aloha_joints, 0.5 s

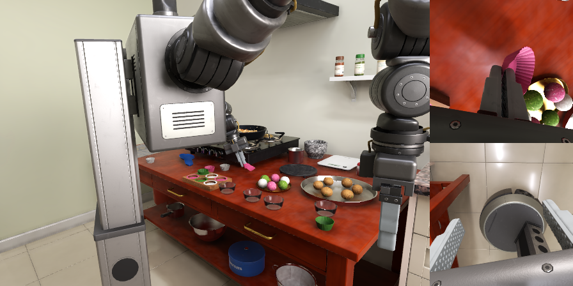R joints -18 117 -8 141 -53 -3 18, 281 -462 224, 1 1 -100, -82 -57 -1, 92. L joints 77 67 -110 111 -40 -18 2, 458 392 69, 29 -19 -94, 79 -51 35, 3. Torso joints 794. Base. Camera -104 -727 451, 34 91 -21, 93 -36 -4
[1.347, 1.175, -1.926, 1.945, -0.699, -0.310, 0.035, 0.03, -0.308, 2.042, -0.136, 2.464, -0.921, -0.055, 0.314, 0.84, 0.794, 0.000, 0.000, 0.000]

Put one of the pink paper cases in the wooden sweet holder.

[1.340, 1.234, -1.932, 2.052, -0.735, -0.341, 0.005, 0.05, -0.304, 2.041, -0.139, 2.467, -0.921, -0.056, 0.314, 0.84, 0.794, 0.000, 0.000, 0.000]
